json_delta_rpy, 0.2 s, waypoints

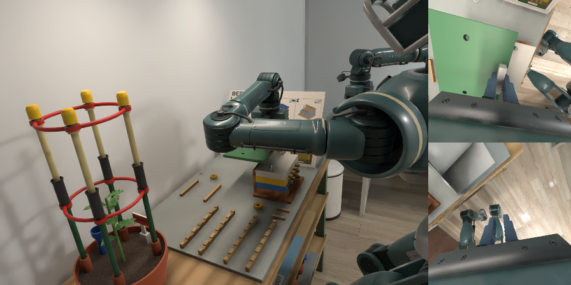R 329 -228 194, 0 1 -100, 3 -100 -1, 18. L 415 144 174, 1 0 -100, -91 -41 -1, 13. Base. Camera -236 798 566, 77 -51 -37, -58 -80 -11

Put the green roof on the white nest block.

{"right": {"position": {"x": -0.3, "y": -0.1, "z": 0.1}}, "left": {"position": {"x": -35.9, "y": -16.0, "z": -2.0}, "rotation": {"roll": 0.3, "pitch": 0.4, "yaw": 0.0}, "grip": 0.00}, "base": {"forward": 0.0, "left": -0.1, "turn_left": 0.0}}
